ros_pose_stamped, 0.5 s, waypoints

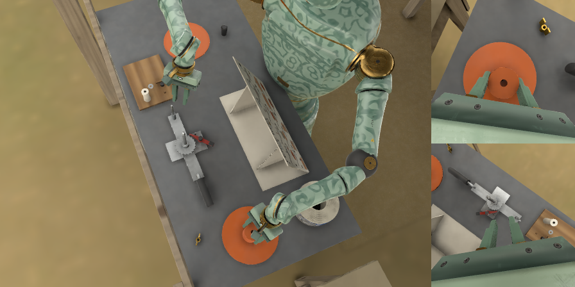R 561 -156 222, 33 14 -93, 42 -91 1, 25. L 689 312 58, 40 -8 -91, -21 -98 -1, 54. Base. Camera 897 310 1276, -27 -24 -93, -70 71 2
right_pose: {position: {x: 0.5610, y: -0.1559, z: 0.2222}, orientation: {x: -0.959, y: -0.215, z: -0.180, w: 0.035}}
right_gripper: {position: 0.0255}
left_pose: {position: {x: 0.6885, y: 0.3121, z: 0.0584}, orientation: {x: 0.973, y: -0.104, z: 0.206, w: 0.018}}
left_gripper: {position: 0.0544}
base: {forward: 0.0000, left: 0.0000, turn_left: 0.000}

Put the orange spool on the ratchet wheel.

right_pose: {position: {x: 0.5609, y: -0.1560, z: 0.2222}, orientation: {x: -0.959, y: -0.215, z: -0.180, w: 0.035}}
left_pose: {position: {x: 0.6829, y: 0.3192, z: 0.1018}, orientation: {x: 0.974, y: -0.100, z: 0.205, w: 0.017}}
left_gripper: {position: 0.0444}
